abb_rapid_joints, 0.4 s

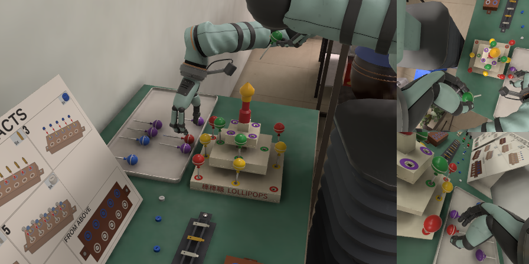R joints 40 40 -38 93 84 -84 12, 485 -162 856, -13 -13 -98, 57 80 -19, 31, tips 13 18 104, 20 62 105, 5 62 105. L joints 101 5 -67 99 119 -107 -68, 296 -183 1083, 55 -48 -68, 58 -37 73, 17, tips 12 -23 104, 20 -53 105, 5 -53 104. Torso joints 294. Base. Camera 403 713 1398, 6 -84 -54, -100 -8 2
T_ROB_R: MoveAbsJ [39.5,39.7,-37.6,92.6,84.0,-84.5,11.7], vmax, fine, tool0;
T_ROB_R: g_MoveTo 31.5;
T_ROB_R: Set_thumb [12.5,17.7,104.1];
T_ROB_R: Set_index [19.9,61.7,105.2];
T_ROB_R: Set_middle [5.1,61.8,105.1];
T_ROB_L: MoveAbsJ [101.3,5.0,-66.6,99.4,118.9,-107.5,-68.1], vmax, fine, tool0;
T_ROB_L: g_MoveTo 17.5;
T_ROB_L: Set_thumb [12.2,-22.9,104.1];
T_ROB_L: Set_index [20.1,-53.2,105.0];
T_ROB_L: Set_middle [4.7,-52.8,104.2];
Set_torso [294.5];
Set_base [0.0,0.0,0.0];

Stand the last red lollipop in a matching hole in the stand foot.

T_ROB_R: MoveAbsJ [38.0,39.3,-37.5,92.9,80.8,-82.1,10.7], vmax, fine, tool0;
T_ROB_R: g_MoveTo 31.8;
T_ROB_R: Set_thumb [12.0,18.1,104.1];
T_ROB_R: Set_index [19.9,61.7,105.1];
T_ROB_R: Set_middle [5.0,61.9,105.1];
T_ROB_L: MoveAbsJ [94.9,8.9,-66.9,103.4,127.2,-113.5,-81.2], vmax, fine, tool0;
T_ROB_L: g_MoveTo 2.9;
T_ROB_L: Set_thumb [13.5,-35.1,100.6];
T_ROB_L: Set_index [18.9,-46.2,103.0];
T_ROB_L: Set_middle [4.7,-47.4,102.2];
Set_torso [296.5];
Set_base [0.1,0.0,0.0];
